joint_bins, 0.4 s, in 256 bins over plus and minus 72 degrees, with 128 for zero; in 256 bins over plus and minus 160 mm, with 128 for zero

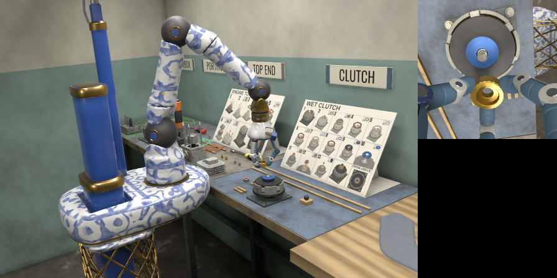R joints 55 9 23 127 -5 45 -168, 341 -184 124, -1 1 -100, -75 66 1, 28, tips 0 -22 145, 19 11 145, -19 11 145. Torso joints 514. Base. Camera -453 -1221 580, 48 84 -27, 86 -51 -8

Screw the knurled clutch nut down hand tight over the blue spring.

150 136 146 124 118 127 121 24 128 128 128 128 128 128 128 128 128 129 128 128 128
